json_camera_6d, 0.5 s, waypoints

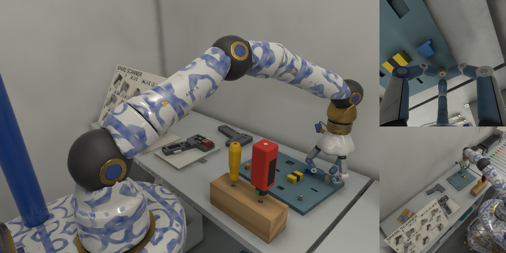R 405 145 773, 4 90 43, 90 15 -40, 23, tips 0 -19 133, 17 9 133, -17 9 133. Base. Camera 1303, -5 -91 -42
{"arm": {"position": [0.405, 0.145, 0.773], "rotation": [0.426, -0.403, 0.810, 0.904, 0.145, -0.403], "gripper": 0.023, "thumb": [0.000, -0.019, 0.133], "index": [0.017, 0.009, 0.133], "middle": [-0.017, 0.009, 0.133]}, "base": [0.000, 0.000, 0.000]}

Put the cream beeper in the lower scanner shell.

{"arm": {"position": [0.404, 0.149, 0.774], "rotation": [0.426, -0.404, 0.810, 0.904, 0.145, -0.403], "gripper": 0.012, "thumb": [0.000, -0.014, 0.133], "index": [0.012, 0.007, 0.133], "middle": [-0.011, 0.007, 0.133]}, "base": [0.000, 0.000, 0.000]}
